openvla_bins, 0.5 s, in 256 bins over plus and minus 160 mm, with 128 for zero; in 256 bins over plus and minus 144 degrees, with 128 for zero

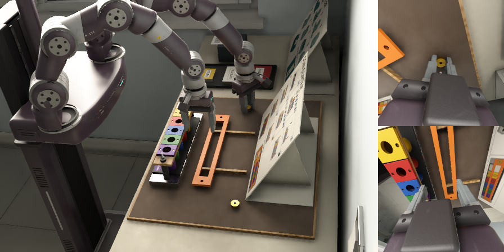R 34 1 1544, 11 80 59, 97 5 -26, 74. L 213 -70 1784, 12 79 60, 77 -46 44, 23. Base. Camera 1071, -12 -79 -60

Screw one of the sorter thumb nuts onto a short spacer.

154 155 166 129 128 128 202 128 128 128 128 128 128 36 128 128 128
